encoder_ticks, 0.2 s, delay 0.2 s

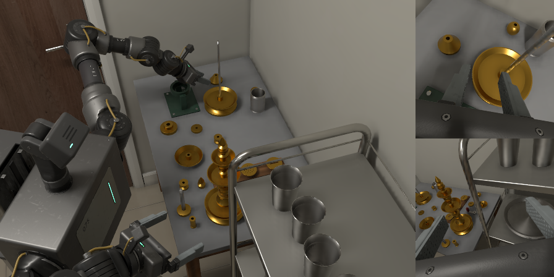R joints 115 47 -50 144 -64 1 -31, 391 -90 1209, 51 79 -35, 85 -53 5, 110. L joints 67 132 -92 118 -25 -18 -64, 207 772 888, 52 51 -69, 70 -71 0, 41. Torso joints 604. Base. Camera 626 -594 2112, -20 64 -74, 97 24 -5
3354,2586,1479,3684,1320,2058,1690,110,2805,3555,1007,3385,1762,1849,1316,41,604,0,0,2048

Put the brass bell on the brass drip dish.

3354,2586,1479,3685,1320,2056,1691,110,2832,3490,945,3084,1839,2172,1093,76,605,0,0,2048
